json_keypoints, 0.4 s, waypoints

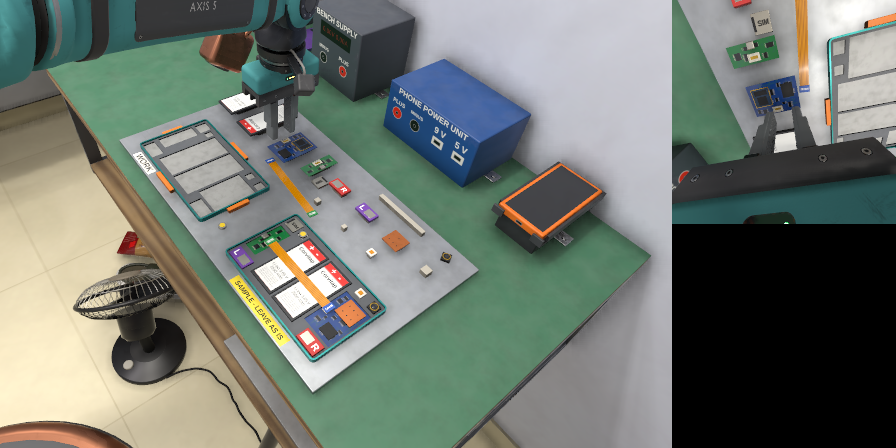R 605 437 50, -1 0 -100, -95 -30 1, 23. Camera 409 -185 561, 30 59 -75, 93 -37 8
{"arm": {"points": [606.2, 436.9, 169.9, 626.1, 443.5, 49.8, 584.7, 430.5, 50.0]}}

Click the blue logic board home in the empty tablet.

{"arm": {"points": [611.0, 439.8, 167.9, 631.7, 446.0, 47.9, 590.2, 433.6, 47.9]}}
